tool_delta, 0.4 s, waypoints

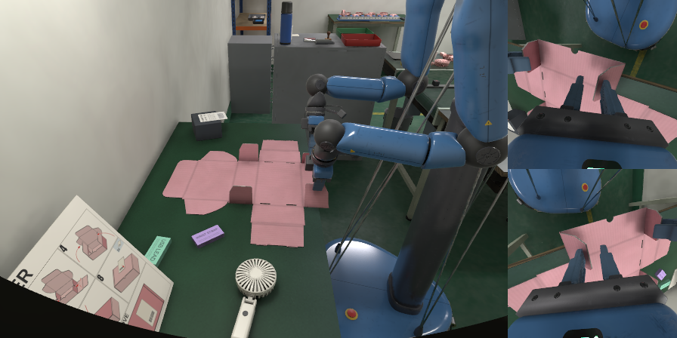R 203 573 951, -3 92 -40, -8 -40 -91, 30. L 189 574 778, 3 92 39, -8 39 -92, 33. Base. Camera 648, 0 56 83, 100 1 0

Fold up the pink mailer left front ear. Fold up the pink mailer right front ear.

R498505556499500500500 L498495554502500500496 B500500500
